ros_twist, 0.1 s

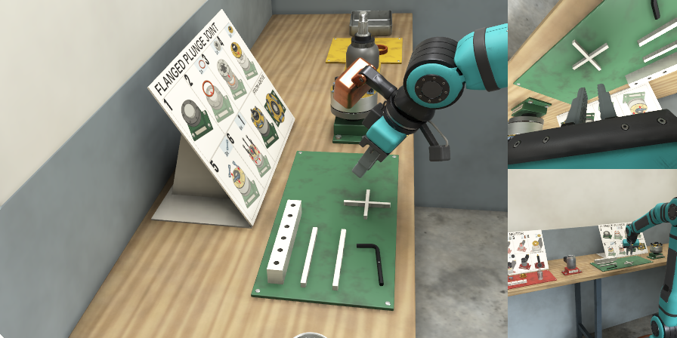R 602 -210 886, 44 -26 -86, 51 86 -1, 19. Camera 654 687 1427, 13 -85 -51, -99 -11 -8

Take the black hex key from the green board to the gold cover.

twist: {linear: {x: -0.002, y: 0.154, z: -0.036}, angular: {x: -0.10, y: -0.26, z: 0.67}}
gripper: {position: 0.019}
